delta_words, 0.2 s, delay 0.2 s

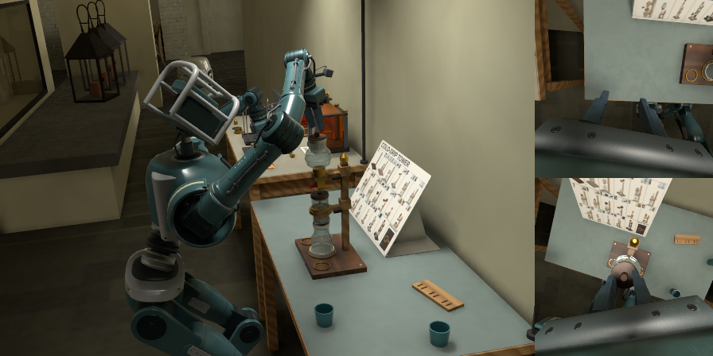R 118 442 1618, 24 95 18, 64 -1 -77, 28. L -30 628 1997, 25 97 1, 0 1 -100, 52. Base. Camera 897, -2 35 94, 100 7 0

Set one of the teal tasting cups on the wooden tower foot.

R left 4 up 4 near 61 tipaway 2 ccw 5 tipright 2 open 40
